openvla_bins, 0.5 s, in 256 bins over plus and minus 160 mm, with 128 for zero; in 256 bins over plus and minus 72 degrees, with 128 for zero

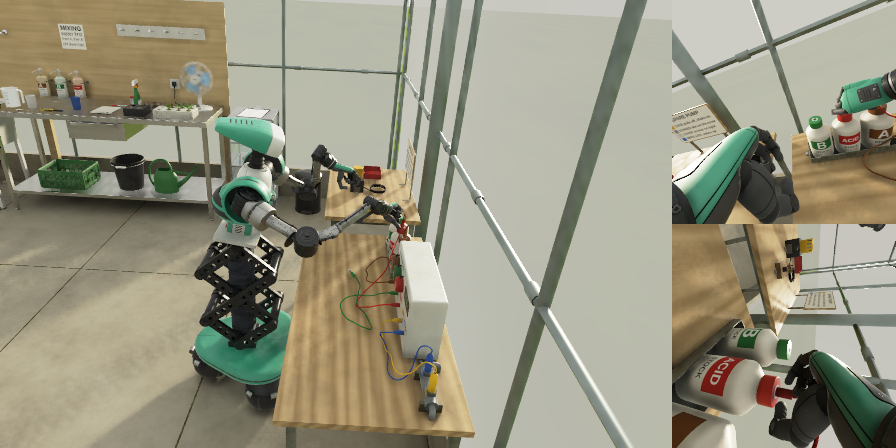R 283 3 2049, 70 65 30, 8 -48 87, 15, tips 17 26 106, 17 68 108, 6 44 75, -10 40 69, -22 39 59. L 69 -163 2172, 22 96 19, -95 25 -17, 14, tips 18 -26 106, 17 -67 108, 7 -43 74, -10 -40 66, -22 -39 59. Base. Camera 1111, 5 -89 -45

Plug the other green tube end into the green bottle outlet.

59 186 100 158 150 184 36 128 128 128 128 127 128 128 127 127 128 128 126 128 128 128 128 128 128 128 128 128 37 128 128 128 128 128 128 128 128 128 128 128 128 128 128 128 128 128 128
